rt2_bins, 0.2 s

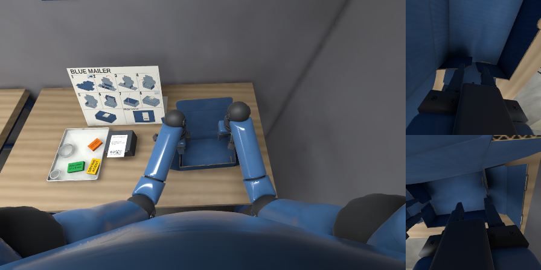R 483 -118 145, 13 6 -99, 6 -100 -5, 49. L 467 83 87, -1 0 -100, -100 -5 1, 41. Base. Head -2 61. Camera 89 -3 877, 48 -2 -87, -3 -100 0

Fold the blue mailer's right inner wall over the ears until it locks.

0 129 96 147 138 124 126 199 128 128 128 128 128 128 135 128 128 128 128 128
